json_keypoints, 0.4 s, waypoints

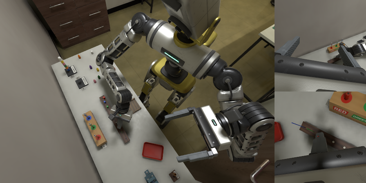R 441 -22 873, 48 23 -85, 39 -92 -3, 0. L 383 189 1244, 77 -56 -31, -64 -71 -30, 110. Base. Camera 498 133 1634, -34 -27 -90, -67 74 3
{"right": {"points": [383.8, -49.5, 974.5, 437.5, -12.5, 873.2, 445.4, -30.9, 872.7]}, "left": {"points": [290.5, 255.6, 1281.3, 341.7, 142.5, 1224.6, 424.3, 235.0, 1263.6]}, "base": [0.0, 0.0, 0.000]}

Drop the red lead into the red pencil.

{"right": {"points": [383.1, -49.2, 974.3, 433.8, -4.3, 873.0, 450.3, -42.9, 872.8]}, "left": {"points": [290.8, 255.7, 1281.4, 341.9, 142.6, 1224.6, 424.5, 235.1, 1263.6]}, "base": [-0.1, 0.0, 0.000]}
